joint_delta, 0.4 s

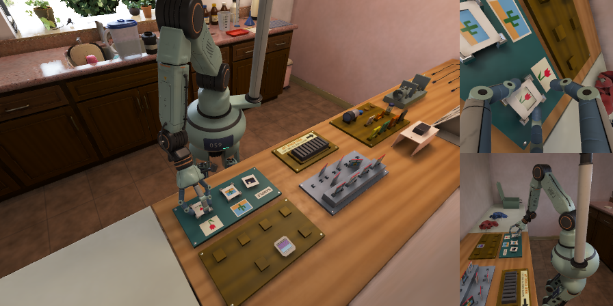R joints 29 31 129 -69 -36 84, 455 -123 32, 59 25 -77, 68 -67 31, 56, tips 0 -37 147, 30 17 146, -32 19 147. Torso joints 291. Base. Camera 904 -124 694, -72 15 -68, 20 98 1

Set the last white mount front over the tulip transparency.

R500500500500500500501t500499500i501501500m499501500 B500500500
